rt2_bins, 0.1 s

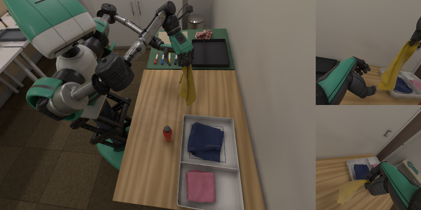R 523 89 381, 7 5 -100, 64 -76 0, 0, tips 14 42 123, 21 56 125, 4 57 125, -13 51 122, -27 53 109. L 452 250 236, 34 -78 -53, -94 -25 -23, 48, tips 15 -15 124, 21 -78 126, 4 -78 126, -13 -79 121, -28 -80 109. Base. Camera 530 -493 876, -17 55 -82, 98 15 -10

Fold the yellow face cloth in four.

0 128 128 128 128 128 128 255 128 128 128 128 128 128 128 128 128 128 128 128 128 128 128 129 123 126 120 127 138 126 128 128 128 128 128 128 128 128 128 128 127 128 128 128 128 128 128 128
